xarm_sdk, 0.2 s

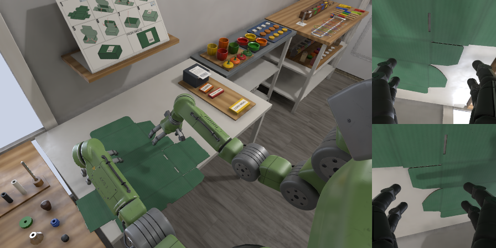R 681 -176 874, 41 9 -91, 13 98 16, 107, tips 18 -64 147, 18 58 147, -18 58 147, -18 -58 147. L 720 112 877, 37 -20 -91, 13 98 -16, 126, tips 18 73 147, 18 -72 147, -18 -72 147, -18 72 147. Base. Camera 126 284 1703, 47 -51 -72, -72 -70 3
right.set_servo_cartesian([681.3, -176.3, 873.8, 170.2, 22.7, 168.7])
right.set_gripper_position(720)
right.move_thumb(18.4, -64.4, 147.5)
right.move_index(18.4, 58.4, 147.4)
right.move_middle(-18.4, 58.4, 147.4)
right.move_ring(-18.4, -58.4, 147.4)
left.set_servo_cartesian([720.0, 111.5, 877.1, -170.2, 22.6, 176.1])
left.set_gripper_position(850)
left.move_thumb(18.4, 73.2, 146.8)
left.move_index(18.4, -71.8, 147.3)
left.move_middle(-18.4, -71.7, 147.3)
left.move_ring(-18.4, 71.7, 147.3)
base.move(0.0, 0.0, 0.0)

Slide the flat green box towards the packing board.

right.set_servo_cartesian([687.9, -178.8, 865.6, 170.4, 23.9, 167.6])
right.set_gripper_position(630)
right.move_thumb(18.4, -59.3, 147.5)
right.move_index(18.4, 54.4, 147.6)
right.move_middle(-18.4, 54.4, 147.6)
right.move_ring(-18.4, -54.4, 147.6)
left.set_servo_cartesian([730.6, 108.9, 868.4, -170.3, 23.7, 175.8])
left.move_thumb(18.4, 74.0, 146.5)
left.move_index(18.4, -73.8, 146.4)
left.move_middle(-18.4, -73.7, 146.5)
left.move_ring(-18.4, 73.7, 146.5)
